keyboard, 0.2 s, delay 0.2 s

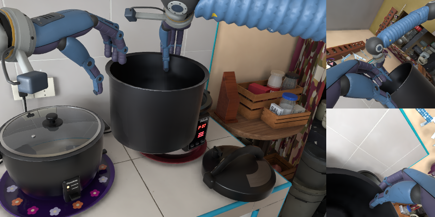R 26 218 664, 1 98 19, 2 -19 98, 0, tips 15 35 145, 22 50 142, 5 46 141, -10 43 138. L -87 167 437, 39 75 53, -45 66 -61, 53, tips 15 -8 144, 23 -76 143, 6 -76 142, -10 -76 137. Camera 1565, 4 47 88, 100 -8 0

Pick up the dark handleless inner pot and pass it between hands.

R> a1 L> d1
